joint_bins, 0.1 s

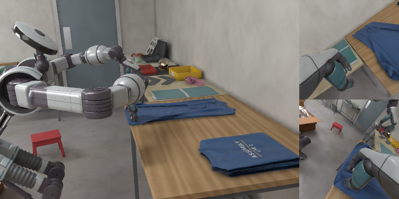R joints 128 48 -94 111 108 -61 -37, 653 -72 26, 1 -10 -100, -8 99 -10, 30, tips 21 33 153, 30 84 154, 6 83 154. L joints 129 75 -82 114 -107 69 -142, 730 380 139, 0 0 -100, -100 8 0, 30, tips 21 -33 153, 30 -83 155, 6 -83 154. Torso joints 270. Base. Camera 446 -1665 608, 18 94 -28, 98 -20 -5

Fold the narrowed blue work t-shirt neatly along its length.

128 128 128 128 128 128 128 64 128 128 128 128 128 128 128 127 128 128 128 128 128 128 128 128 63 128 128 128 128 128 128 128 128 128 128 128 128 128
